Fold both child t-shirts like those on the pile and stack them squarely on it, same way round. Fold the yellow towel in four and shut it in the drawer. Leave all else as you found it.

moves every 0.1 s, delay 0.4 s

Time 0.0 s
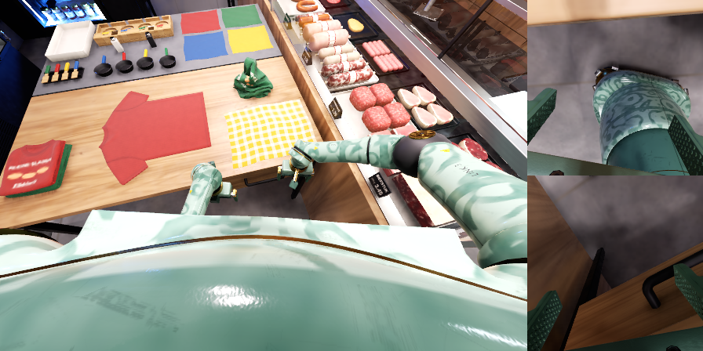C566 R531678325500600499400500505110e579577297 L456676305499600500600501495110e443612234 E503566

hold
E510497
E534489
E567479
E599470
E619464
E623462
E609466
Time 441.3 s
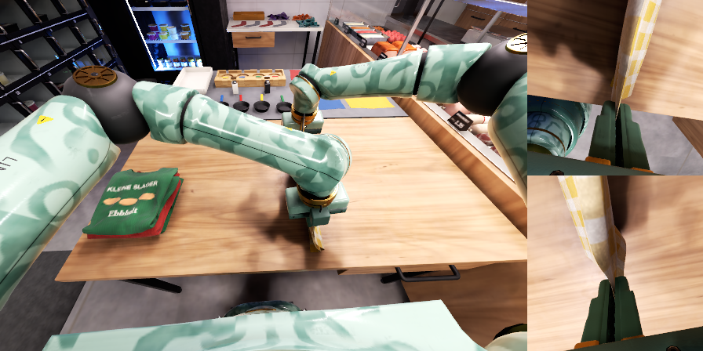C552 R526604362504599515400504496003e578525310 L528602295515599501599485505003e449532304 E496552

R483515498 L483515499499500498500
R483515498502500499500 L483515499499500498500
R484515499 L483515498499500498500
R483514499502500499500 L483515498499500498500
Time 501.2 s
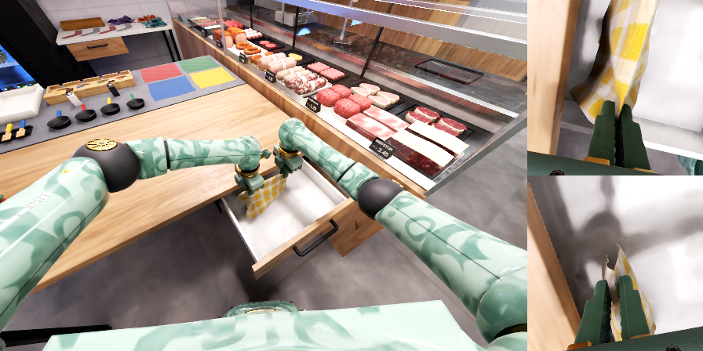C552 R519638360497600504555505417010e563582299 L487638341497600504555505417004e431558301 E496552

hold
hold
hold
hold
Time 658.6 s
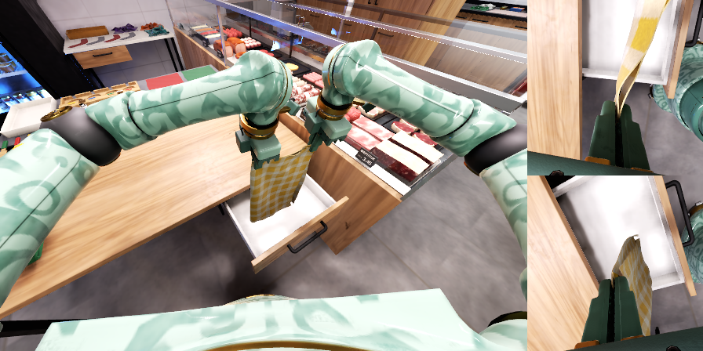C552 R533586342493599516540517410003e600551303 L496584326493599515540517410003e430546305 E496552

R509509493498496498500 L512509487498496498500
R509510492498496498500 L512509486498495499500
R509509492497496499500 L511509487497496499500
R507507494497496499500 L509508490498496498500
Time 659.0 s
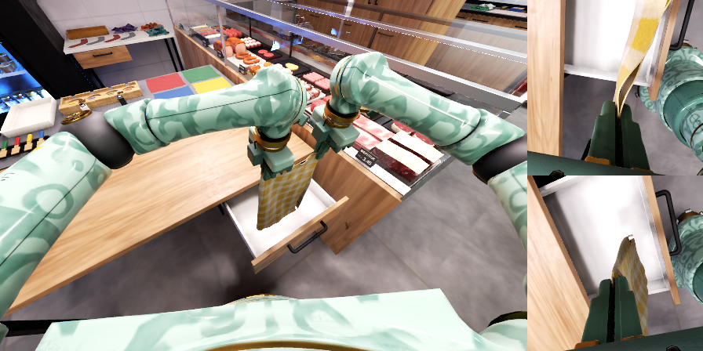C552 R538590339494599512547513412003e604554300 L501589321493599511546513412003e434547305 E496552

R505506495498497499500 L506506492498497498500e504507499
L503502496e503505499
R500500499 Le502503499
hold
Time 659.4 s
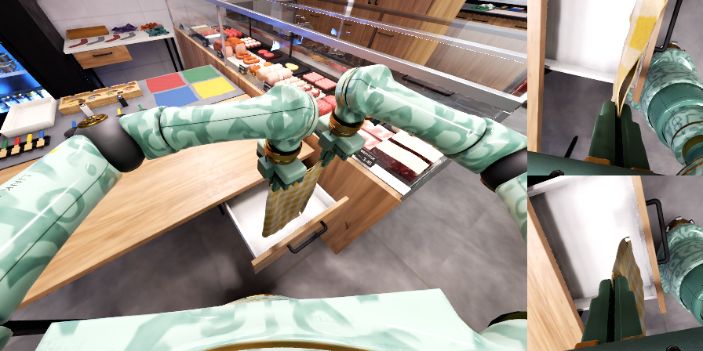C552 R542595336495600508552509415003e607556297 L507593315495600507552509415003e438550305 E496552

hold
hold
hold
L499500499
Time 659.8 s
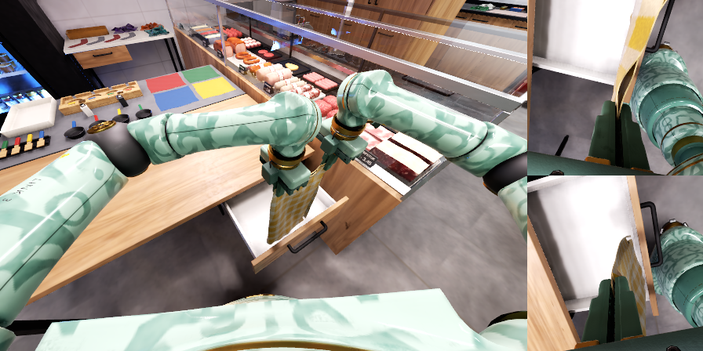C552 R543597334496600506554507416003e607556296 L509595313497600505554506416003e439552305 E496552

R499499499
L499500499
hold
R500500499
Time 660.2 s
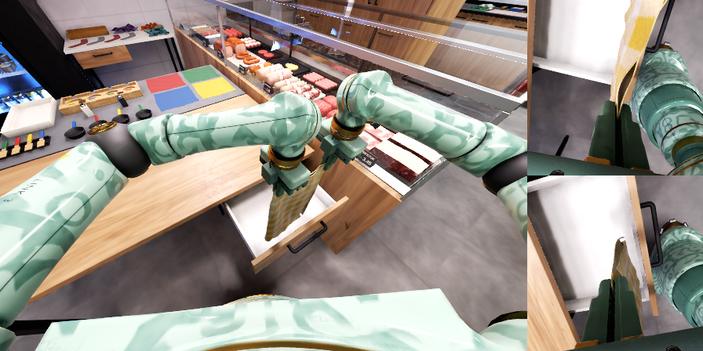C552 R543597334496600506554507416003e607556296 L509595314496600505554506416003e439552305 E496552

L500499499
hold
R500503500e500501501 L500502500e499489503
R500510500e502502503 L500510500e498480506
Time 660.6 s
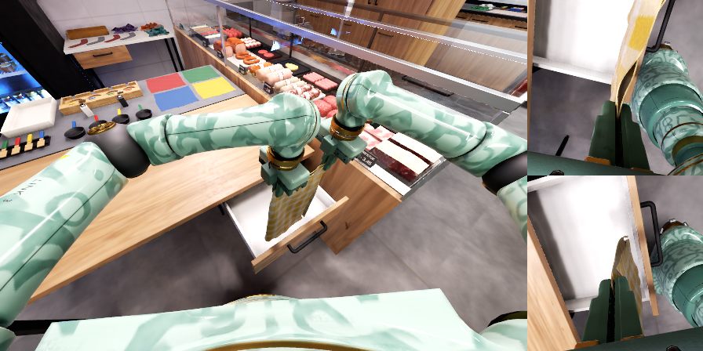C552 R543597334496600506554507416003e607556296 L508595313497600505554506416003e439552305 E496552

R500517500e504505504 L500518500500499500500e498482507
R500523500e504510504 L500523501e499489506
R500526500e503513504 L500524501e501496505
R500522500e503514504 L500521500e501501505
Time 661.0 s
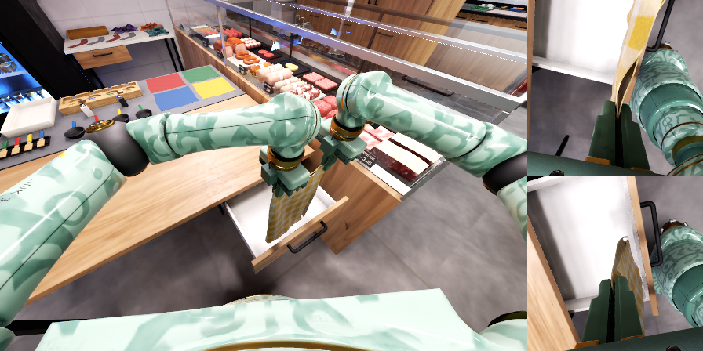C552 R543597334496600506554507416003e607556296 L508595313496600505554507416003e438550305 E496552

R500519499e502514505 L500519499e501503505
R500519499e502515505 L500519499e502503504
R500519499e502514505 L500519500e503502504
R500514499e502511505 L500514499e503499503
